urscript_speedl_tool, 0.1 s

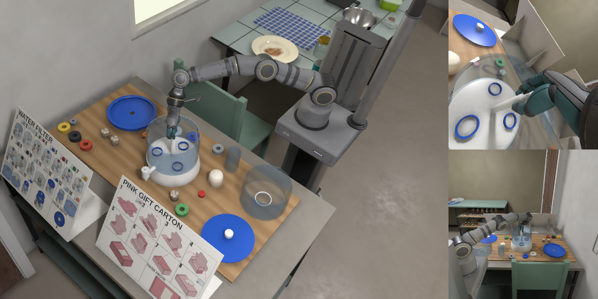R -67 1122 1036, 0 100 0, -25 0 -97, 14, tips 12 24 104, 20 51 105, 6 50 106. Base. Camera 1317, 9 75 66, 99 -11 0

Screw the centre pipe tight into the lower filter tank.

speedl(in_tool([0.000, 0.000, 0.000, 0.00, 0.00, 0.00]), a=5)
rq_move(255)
set_thumb([0.004, 0.048, -0.010])
set_index([-0.003, 0.005, -0.011])
set_middle([0.000, -0.031, -0.011])
set_base([0.000, 0.000, 0.00])
